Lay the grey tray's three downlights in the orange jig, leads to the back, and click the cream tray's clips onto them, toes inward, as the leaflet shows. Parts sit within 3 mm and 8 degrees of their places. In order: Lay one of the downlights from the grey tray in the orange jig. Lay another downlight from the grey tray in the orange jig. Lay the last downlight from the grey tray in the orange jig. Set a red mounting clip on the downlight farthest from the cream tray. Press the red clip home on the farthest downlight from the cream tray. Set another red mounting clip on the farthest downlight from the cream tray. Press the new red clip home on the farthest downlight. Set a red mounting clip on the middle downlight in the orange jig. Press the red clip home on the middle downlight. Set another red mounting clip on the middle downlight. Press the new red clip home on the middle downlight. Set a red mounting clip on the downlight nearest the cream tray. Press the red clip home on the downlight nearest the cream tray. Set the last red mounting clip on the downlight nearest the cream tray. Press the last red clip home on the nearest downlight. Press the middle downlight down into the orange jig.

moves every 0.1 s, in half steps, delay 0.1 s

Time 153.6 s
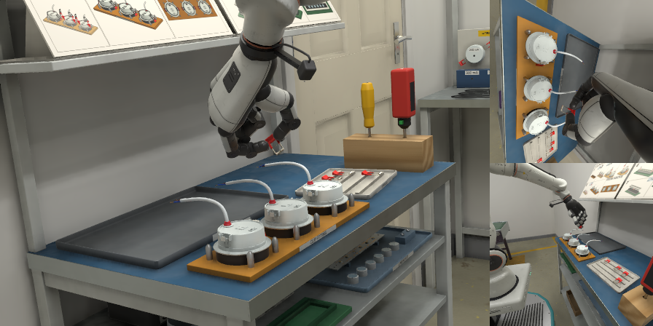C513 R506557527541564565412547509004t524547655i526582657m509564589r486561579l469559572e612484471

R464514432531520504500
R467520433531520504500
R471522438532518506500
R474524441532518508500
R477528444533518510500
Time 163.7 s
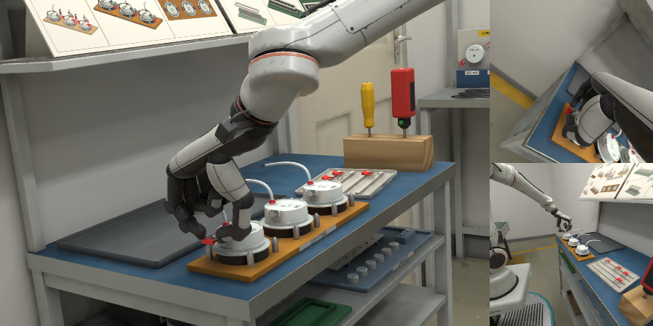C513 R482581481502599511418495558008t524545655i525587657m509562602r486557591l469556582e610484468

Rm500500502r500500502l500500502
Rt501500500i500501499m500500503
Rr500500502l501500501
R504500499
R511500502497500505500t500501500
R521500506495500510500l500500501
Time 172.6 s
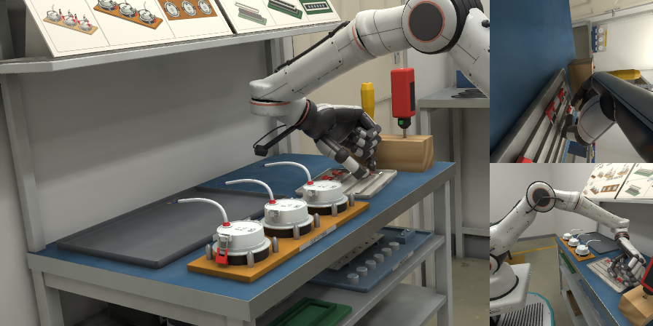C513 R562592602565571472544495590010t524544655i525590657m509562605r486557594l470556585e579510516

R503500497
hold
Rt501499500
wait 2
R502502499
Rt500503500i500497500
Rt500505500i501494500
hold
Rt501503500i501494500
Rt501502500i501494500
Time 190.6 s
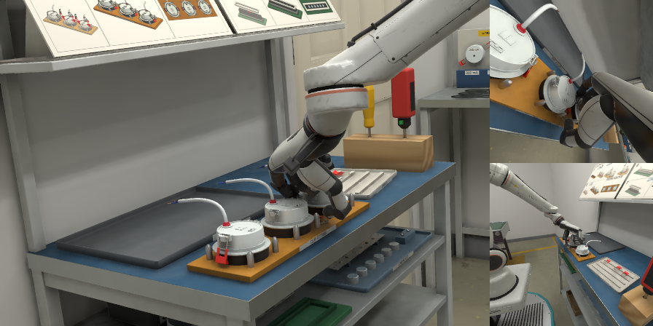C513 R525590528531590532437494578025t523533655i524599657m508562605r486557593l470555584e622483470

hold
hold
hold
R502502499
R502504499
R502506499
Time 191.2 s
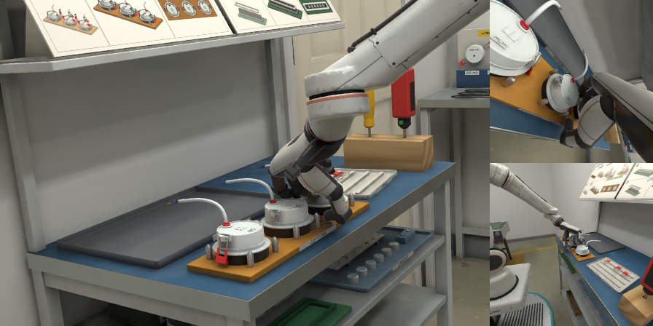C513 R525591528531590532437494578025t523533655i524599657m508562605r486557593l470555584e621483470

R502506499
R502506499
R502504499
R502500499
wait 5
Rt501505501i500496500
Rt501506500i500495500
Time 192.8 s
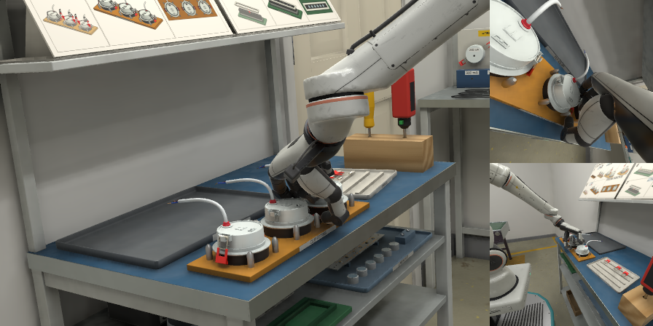C513 R525592528531590532437494578018t524538655i524594657m508561605r486557593l470555584e621483470

Rt500503499i500497499m501500495l501501496
Rt500502500m501500495r500500496l501501496
Rm500500496r500501496l500501497
Rm500501497
Rr500501498
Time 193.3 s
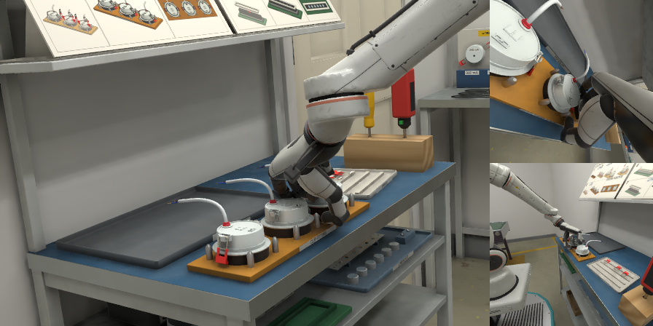C513 R525592528531590532437494578018t524538654i524593656m509562598r486557588l470557579e621483470

R504498499
R504494499
R502490499t500503499
R502486499i500498500
R504480499i500498500l501500499
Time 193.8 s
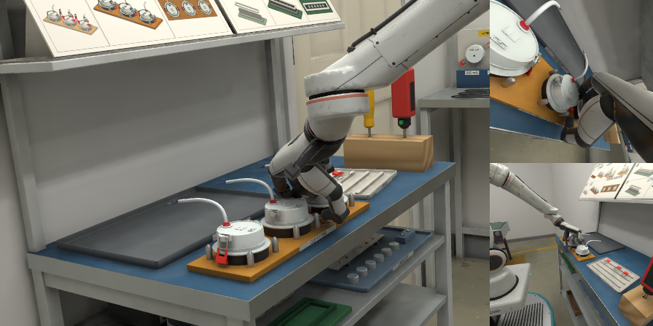C513 R525591528531590532437494578016t524539654i525591656m509562597r486558586l469557578e621483470

R504478499t500502500i500498500m500500499r499501499
R502478499t500502501i500498501m499499509r500499508l501498507
R502488499t500504501i500496501r500499508
Rt500504501i500496501m500500507l500499505
Rt501504500i501495500
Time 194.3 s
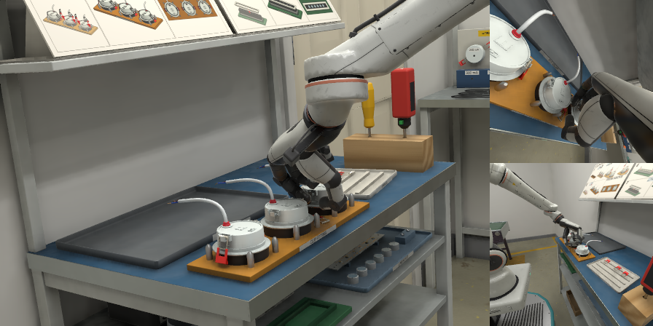C513 R525586528531590532437494577010t524543655i525588657m509561604r486557592l470555584e624483470

Rt501504500i501494500
Ri501494500
Rt500503500i501494500
Rt500504500i501494500
Rt499504500i500494500
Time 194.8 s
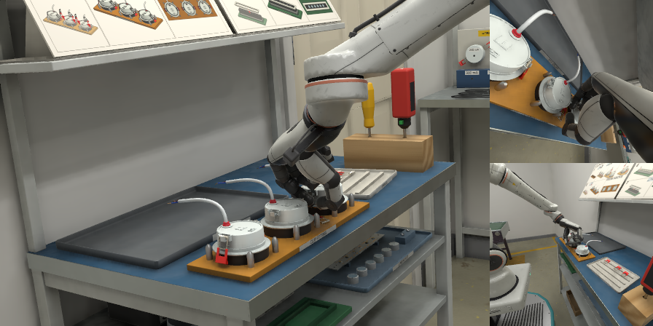C513 R525586528531590532437494578001t525548655i526580657m509562606r486557594l470555585e624483470

Rt500504499i500496499
Rt500500499i499506499
R502502499t500494500i498513499
R502504499t500487501i498515499
R502506499t499484502i498516500
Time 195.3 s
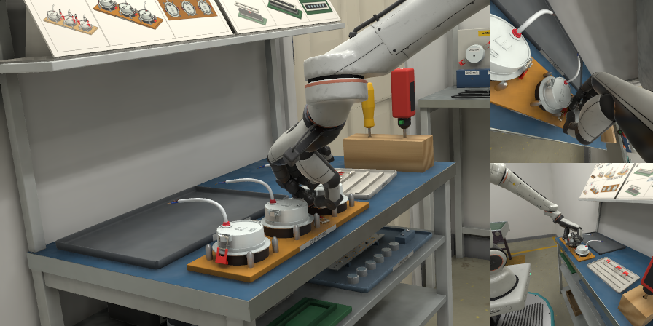C513 R525586528531590532437494578000t524550654i526582656m509562606r486557594l470555585e624483470

R504506501t499488502i498513500
R503506501t499493501
R502506499t500497499
R502506499
R502506499500502500500t500500499
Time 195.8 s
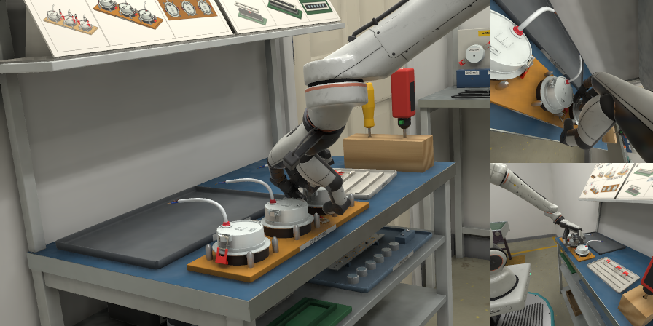C513 R525588528531590532437495578026t523533656i523600656m509562606r486557594l470555585e623483470

R502508499
R502510499
R504512499
R504512499
R504512499
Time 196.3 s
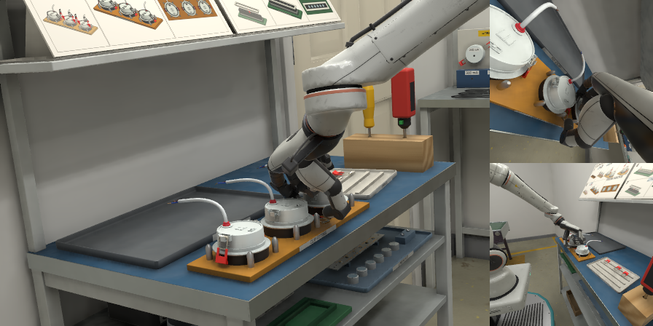C513 R525590529531590531438495578026t523533655i523600656m509562606r486557594l470555585e621483470

R504512499
R505508496497500503500
R509504495496500506500
R511502494496500506500
R513502494496500506500
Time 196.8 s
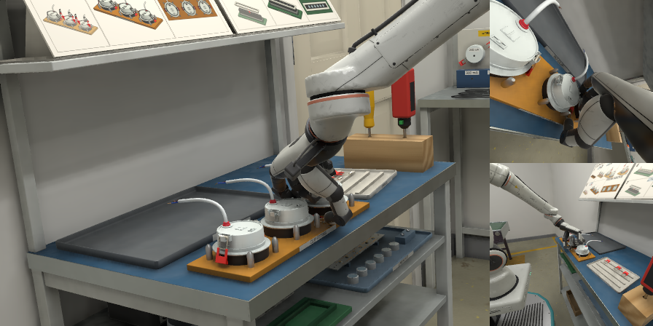C513 R525592528530591530438495578026t523534655i523600656m509562606r486557594l470555585e622483470

R513500494494498508500
R515502493494498508500
R513502494497500509500
R513504494499502511500
R513504496500502513500
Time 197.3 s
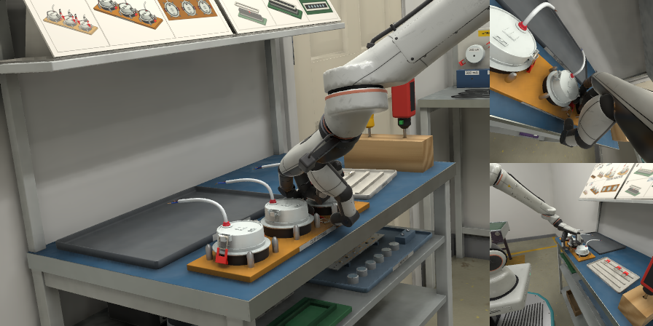C513 R527592526523594526437494578026t523534655i523600656m509562606r486557594l470555585e629483469

R513504496502502512500
R514506497502502512500m500500499
R514508497500502513500
R514508497500502513500
R514508497500504513500
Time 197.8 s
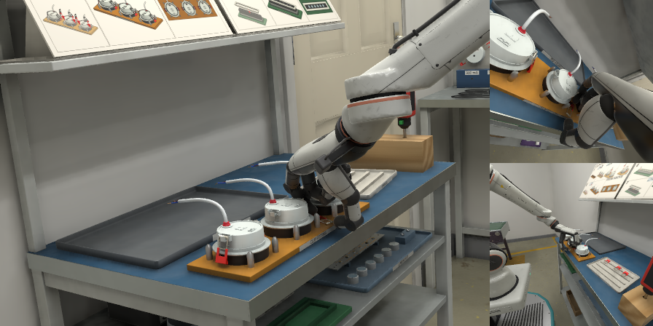C513 R528593525513595529438485577026t523534655i523600656m508562606r486557594l470555585e635484468

R508502497501502508500
hold
R502502499
hold
Rm500500501
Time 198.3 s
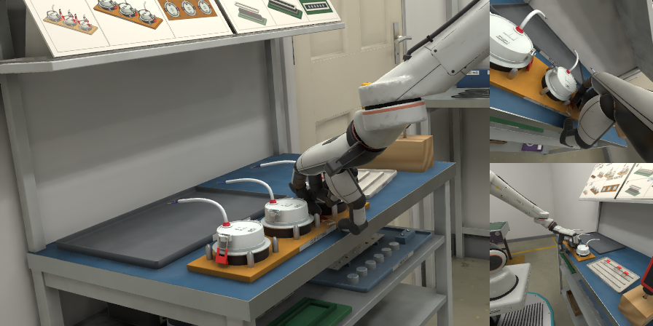C513 R530594525508595530440481577026t523534655i523600656m509562605r486557594l470555585e638484467

hold
hold
R500500500501502497500
R498500501504504492500
R497500499504504488500
R497500499504504488500
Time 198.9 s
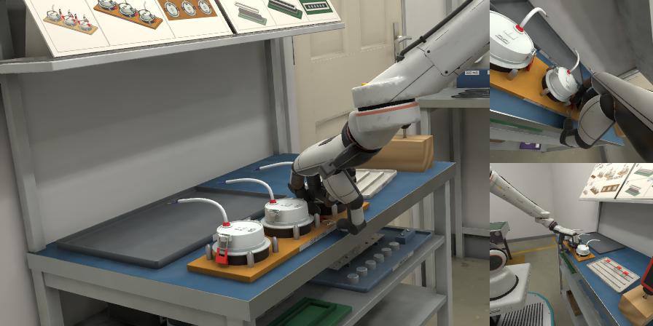C513 R529593525512594531440482578025t523534655i523600656m509562606r486557594l470555585e636484468

R496500499506504487500
R496500499506504487500
R497500499506504487500
R497500499504504488500
R497502499505504490500
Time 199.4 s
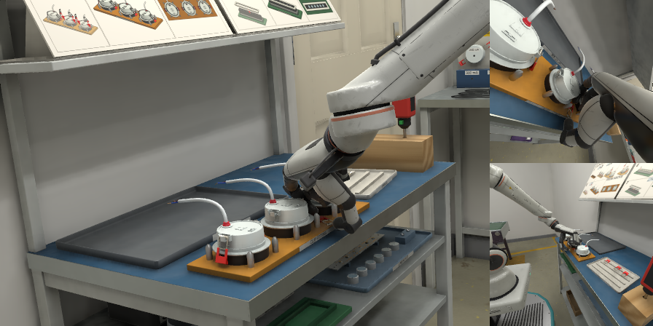C513 R529593525524590535442485580026t523534655i523600656m509562606r486557594l470555585e627483469

R497500499505504490500
R500502500504502492500
R500504500
R504508499
R504506499
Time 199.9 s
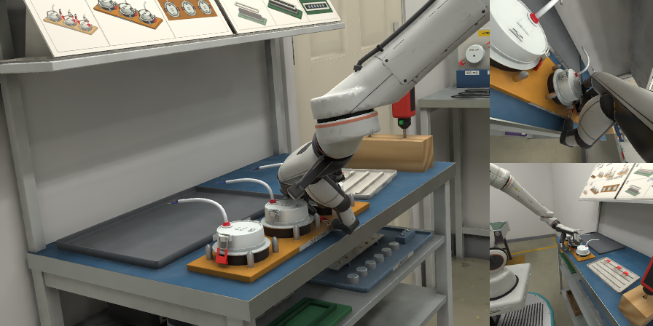C513 R528593525531588537442486581026t523534655i523600656m509562606r486557594l470555585e620483470

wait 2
R503502497i500499501
R505502496499502503500
R507502496496504506500
R508502493496504506500
R508502493496504506500
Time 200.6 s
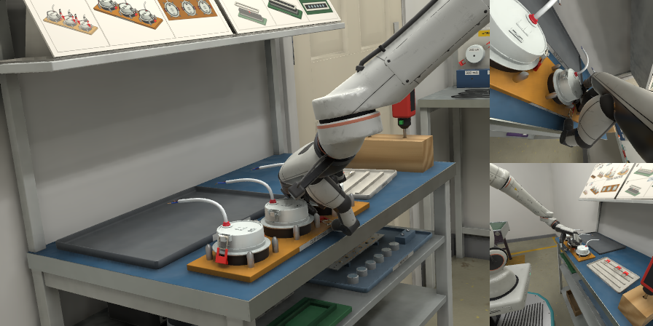C513 R528593525529589536444485582026t523534655i523600657m509562606r486557594l470555585e622483470

R508502493494504506500
R506502494494504506500
R506502494496504506500i500498500
R505502496
hold
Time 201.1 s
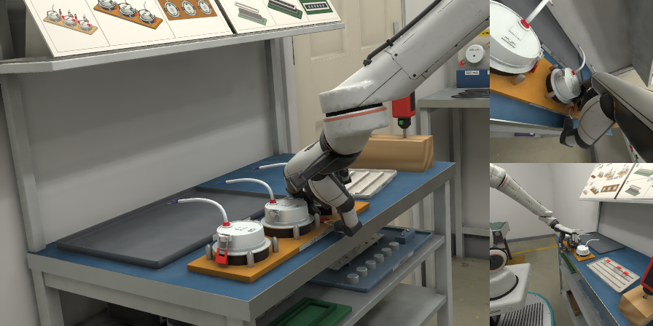C513 R529593523525592531448486584025t523534655i523600657m509562606r486557594l470555585e624483470

hold
Rt501506500i501494500
hold
Ri501495500
Rt500499500i501495500
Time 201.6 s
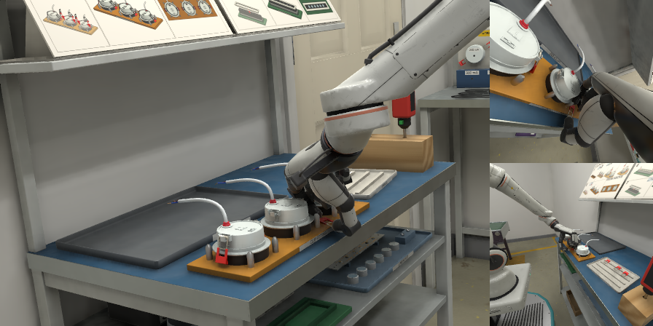C513 R529593523525592531448486584019t524538655i524596657m509562606r486557594l470555585e624483469

Rt500499499i500498499m500500499r500500499
Rt500501499i500497499m500500496r500500496l501501497
Rt500502499m500499495l501501496
Rt500503499i500497499m500500495r500500496
Rm500500495r500500496l500501496
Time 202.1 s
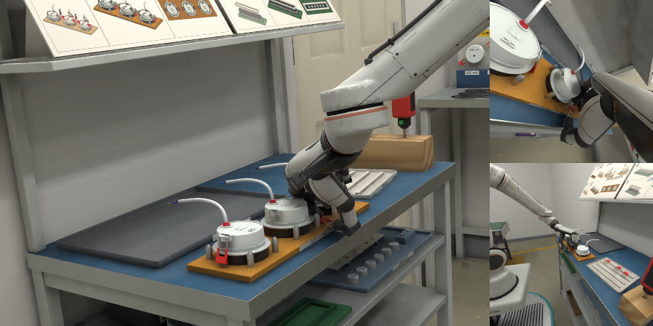C513 R529593523525592531448486584019t524537655i524594656m509561602r486557590l470556582e624483469

R504500499m500500496r500500496
R504498499m500500496r500501497l500501497
R502494499i500497500m500501497r499502498
R502488499i500498500m500501499
R502484499m500501501r500501500
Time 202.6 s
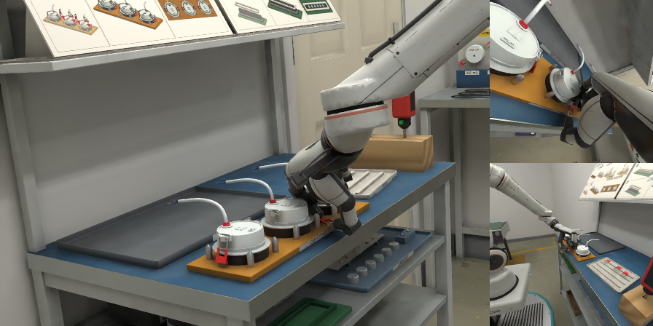C513 R529593523525592531448486584018t524538654i524593656m509562595r486558585l469557577e625483469

R502480499i500498499l501500501
R502476499t500501500m500500501r500500501
R504476499t500501501i500499501m500499510r500498509l501498508
R504486499t500504501i500496501
Rl500499505
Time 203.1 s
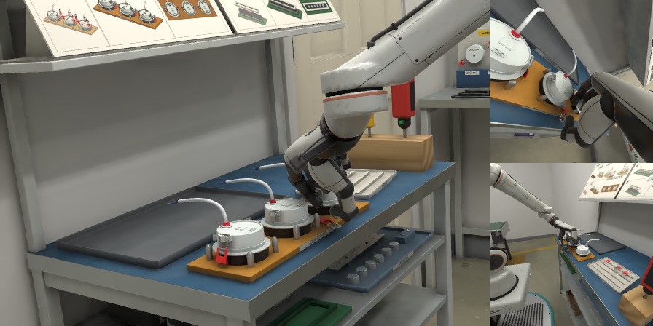C513 R529587523525592531448486584014t524541654i525591656m509562599r486558588l470557580e628483469

Rt500504500i500495500
Rt500503500i500495500
Rt500503500i500495500
Rt500503500i501494500
Rt500503500i501494500
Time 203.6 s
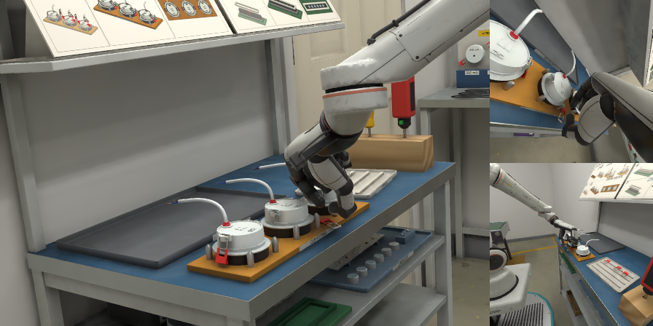C513 R529587523525592531448486584005t524546655i525585657m509561605r486557594l470556585e629483469

Rt500504500i501494500
Rt500504500i500494500
Rt500504500i500494499
Rt500504500
Rt500498500i499507499
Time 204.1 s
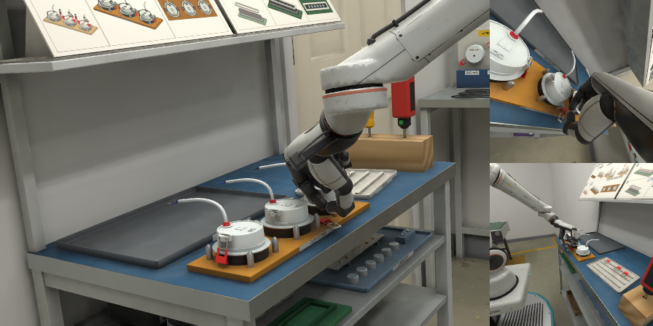C513 R529587523525592531448486584000t524552655i526576657m509561605r486557594l470556585e628483469

R504504499501500502500t500491500i498514500
R504506499501500504500t500485502i498518500
R503508497t499485501i498516500
R501508497503500503500
R501506497503498503500
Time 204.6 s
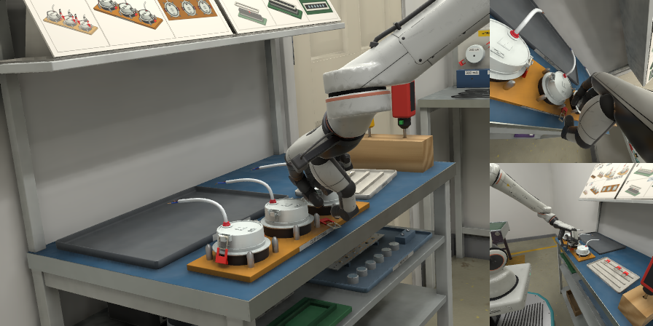C513 R529588523524592531448485584017t524539656i524594657m509562606r486557594l470556585e629483469

R503506497501498504500t500499499
R504506499501500504500
R504508499501500504500
R503508497501500504500
R501506497503500503500
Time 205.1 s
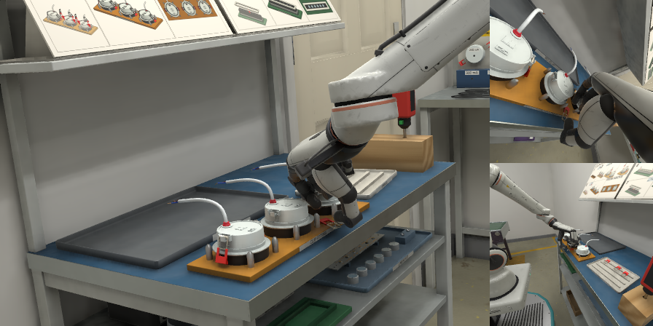C513 R529590522520592534448481583024t523535655i524598657m509562606r486557594l470556585e629483469

R502506499
R504508499501500502500
R504510499
R504510499501500502500
R502510499
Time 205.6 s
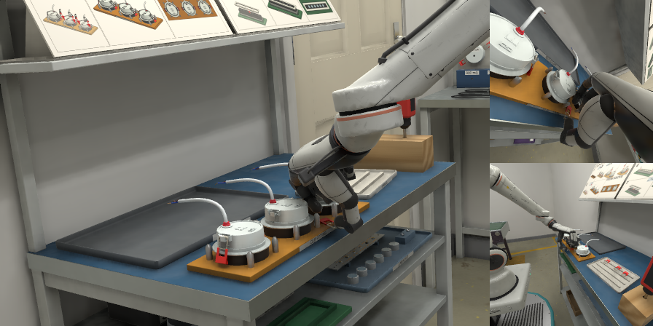C513 R529591522519592535448479583024t523535655i524598657m509562606r486557594l470556585e629483469

R502510499
R502510499
R504508499
hold
hold
